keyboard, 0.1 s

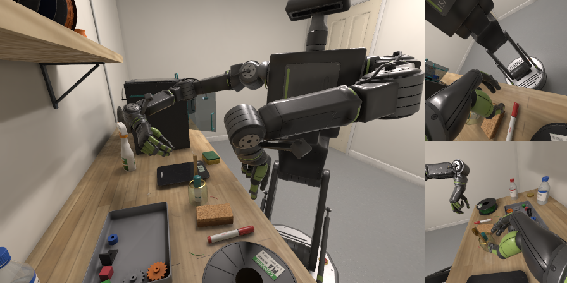R -162 257 620, 79 61 -6, -7 -2 -100, 24, tips 15 27 124, 24 67 126, 6 67 126, -10 40 66, -21 39 60. L 109 297 424, -5 100 1, -49 -2 -87, 32, tips 15 -23 124, 24 -71 125, 6 -70 125, -10 -40 66, -21 -39 60. Camera 439, -1 35 94, 100 3 0

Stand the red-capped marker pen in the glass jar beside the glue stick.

L> a3 f10 s1 q6
